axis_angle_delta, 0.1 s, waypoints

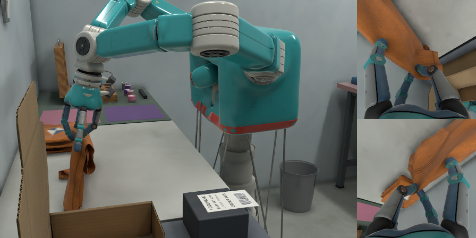R 522 10 176, 23 0 -97, 97 1 23, 0, tips 0 -4 124, 75 0 122, 0 8 123, -75 0 122. L 540 306 180, 24 0 -97, -97 0 -24, 0, tips 0 5 123, 76 0 122, 0 -8 123, -76 0 122. Base. Camera 522 1218 484, -23 -93 -28, -97 24 0

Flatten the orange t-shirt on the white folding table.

right position: 0.2 0.1 0.1; rotation: 0.06 -0.80 0.59 0.7; thumb: 0.0 2.9 -2.4; index: 0.0 0.0 0.0; middle: 0.0 -3.6 -3.4; ring: 0.0 0.0 0.0
left position: 0.3 0.0 0.2; rotation: 0.07 -0.91 0.40 0.7; gripper: 0.0; thumb: 0.0 -2.6 -2.2; index: 0.0 0.0 0.0; middle: 0.0 3.8 -3.5; ring: 0.0 0.0 0.0
base: 0.0 0.0 0.0
